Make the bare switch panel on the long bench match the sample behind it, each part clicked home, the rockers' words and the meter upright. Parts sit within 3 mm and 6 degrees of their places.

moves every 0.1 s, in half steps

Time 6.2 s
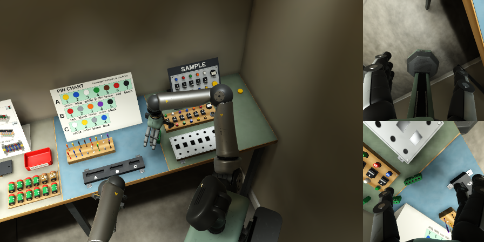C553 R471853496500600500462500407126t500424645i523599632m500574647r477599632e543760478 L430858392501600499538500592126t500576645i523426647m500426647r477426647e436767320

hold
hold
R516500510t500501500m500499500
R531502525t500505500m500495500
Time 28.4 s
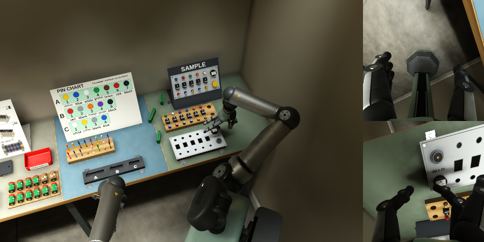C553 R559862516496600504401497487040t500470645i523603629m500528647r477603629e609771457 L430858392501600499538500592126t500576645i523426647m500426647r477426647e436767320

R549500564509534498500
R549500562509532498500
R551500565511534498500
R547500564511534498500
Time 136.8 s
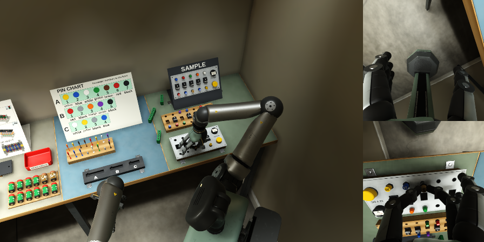C553 R520866484493600498405493469007t500488644i523577645m500512646r477579645e595770470 L429858392501600499538500592126t500576645i523426647m500426647r477426647e435767320

R502508498
R500512498
R500514498
R500514498
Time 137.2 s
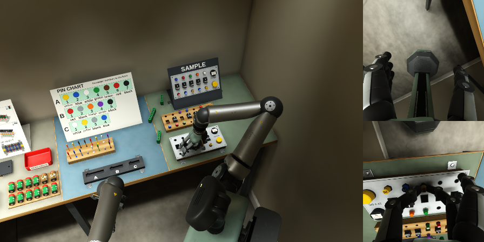C553 R520869485493600499405492469007t500488644i523577645m500512646r477579645e595771471 L429858392501600499538500592126t500576645i523426647m500426647r477426647e435767320

R501510496
hold
R502500498
hold
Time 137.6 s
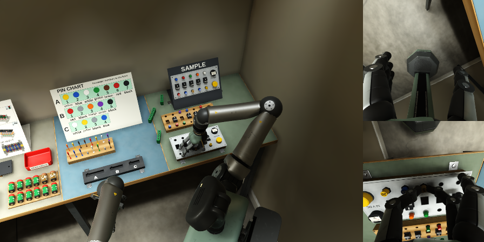C553 R520870485492600499405492469007t500488644i523577645m500512646r477579645e595772472 L429858392501600499538500592126t500576645i523426647m500426647r477426647e435767320

hold
Rt500511496m500483493
Rt500504499m500494498
Rt500499500m500501500
hold
Rt500499500
Rt500499500m500500499
Rt500496500i500502499m500502500r500502499
R501498496t500495500m500504500
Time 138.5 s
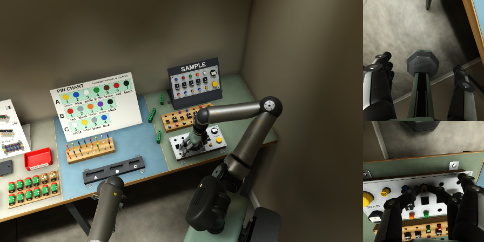C553 R520871485492600499405492469013t500485644i523578645m500516646r477580645e595772472 L429858392501600499538500592126t500576645i523426647m500426647r477426647e435767320

Rt500495500m500503500
Rt500496500m500501500
R500498498t500497500m500499500
hold
R500496498t500501500
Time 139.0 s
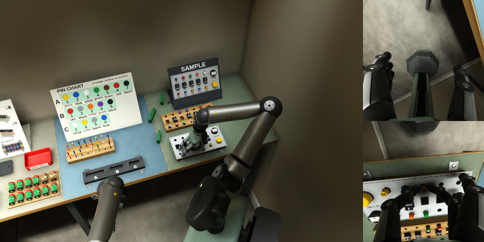C553 R520870484492600499405492469019t500480644i523579644m500517646r477581644e595772472 L429858392501600499538500592126t500576645i523426647m500426647r477426647e435767320

R500486498
R501476496t500501500i500509496m500501500r500508495
R490472492500500498500t500499500i500516491r500514492
R479476491501500496500m500501501r500513491
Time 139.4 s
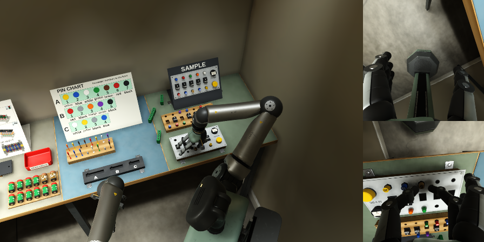C553 R518866484493600499405493469019t500481644i523590639m500518646r477591638e594770471 L429858392501600499538500592126t500576645i523426647m500426647r477426647e435767320

R477492491t500499501i500513491m500501501r500512491
R481506492498500498500i500509493r500508493
R491516494i500507494r500509492
R498520498
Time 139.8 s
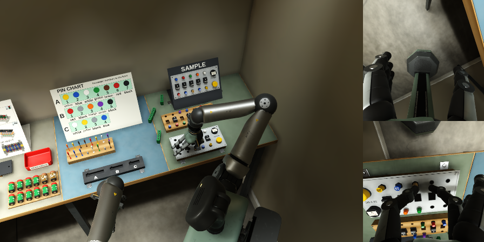C553 R515867483495600499405495469020t500481644i523601631m500519647r477598633e589771475 L429858392501600499538500592126t500576645i523426647m500426647r477426647e435767320

R501528496t500499500r500507494
R499534496500498502500t500498501r500504496
R497532495t500497502r500504496
Rt500496504r500501499
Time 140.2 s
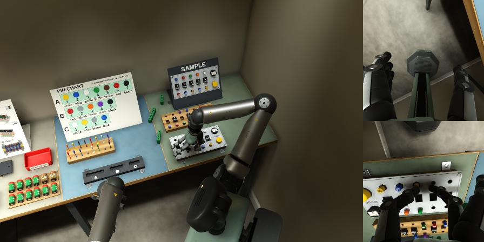C553 R516868483497600500405497469018t500483642i523602629m500519647r477602629e588771476 L429858392501600500538500592126t500576645i523426647m500426647r477426647e435767321

Rt500495504
Rt500494505
R497526497t500492505m500502500
R498502502t500491506
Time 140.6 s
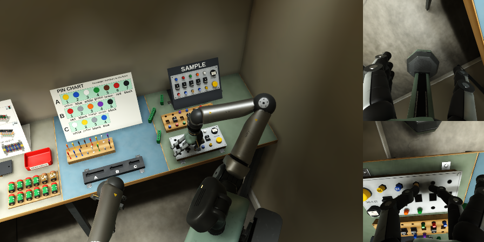C553 R515867483497600500405497469020t500481643i523602629m500519647r477603629e588771476 L429858392501600500538500592126t500576645i523426647m500426647r477426647e435767321

R501478513t500490506i500501500
R513476550t500491504
R527484582t500499500e507488487
R531494599t500503498
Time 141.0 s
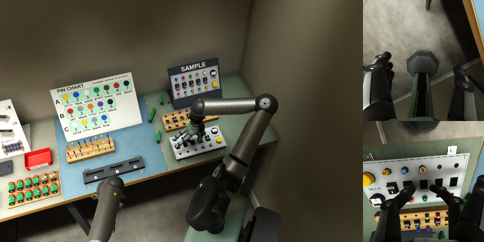C553 R518864496495600498405495468029t500474647i523603629m500520647r477602629e590769473 L429858392501600499538500592126t500576645i523426647m500426647r477426647e435767320

R530498603t500504498
R528502603t500503498
R530502605
R528500603502500498500
